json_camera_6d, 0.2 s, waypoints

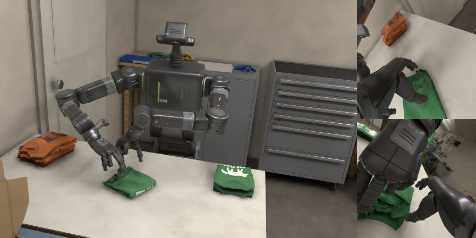R -261 202 1446, 18 96 23, 79 0 -61, 85, tips 15 -3 124, 23 97 125, 6 97 126, -10 40 66, -21 39 60. L -206 169 1538, 12 96 27, 89 2 -45, 85, tips 15 3 124, 24 -97 126, 6 -97 125, -10 -40 66, -21 -39 60. Base. Camera 1590, 7 -93 -37
{"right": {"position": [-0.261, 0.202, 1.446], "rotation": [0.582, -0.290, 0.760, 0.794, 0.000, -0.608], "gripper": 0.085, "thumb": [0.015, -0.003, 0.124], "index": [0.023, 0.097, 0.125], "middle": [0.006, 0.097, 0.126], "ring": [-0.010, 0.040, 0.066], "little": [-0.021, 0.039, 0.060]}, "left": {"position": [-0.206, 0.169, 1.538], "rotation": [0.438, -0.294, 0.850, 0.891, 0.018, -0.453], "gripper": 0.085, "thumb": [0.015, 0.003, 0.124], "index": [0.024, -0.097, 0.126], "middle": [0.006, -0.097, 0.125], "ring": [-0.010, -0.040, 0.066], "little": [-0.021, -0.039, 0.060]}, "base": [0.000, 0.000, 0.000]}

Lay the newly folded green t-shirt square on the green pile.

{"right": {"position": [-0.261, 0.199, 1.444], "rotation": [0.583, -0.283, 0.762, 0.807, 0.095, -0.583], "gripper": 0.086, "thumb": [0.015, -0.004, 0.124], "index": [0.024, 0.097, 0.126], "middle": [0.006, 0.097, 0.126], "ring": [-0.010, 0.040, 0.066], "little": [-0.021, 0.039, 0.060]}, "left": {"position": [-0.204, 0.166, 1.535], "rotation": [0.433, -0.297, 0.851, 0.900, 0.086, -0.428], "gripper": 0.086, "thumb": [0.015, 0.004, 0.124], "index": [0.024, -0.097, 0.126], "middle": [0.006, -0.097, 0.125], "ring": [-0.010, -0.040, 0.065], "little": [-0.021, -0.039, 0.060]}, "base": [0.000, 0.000, 0.000]}
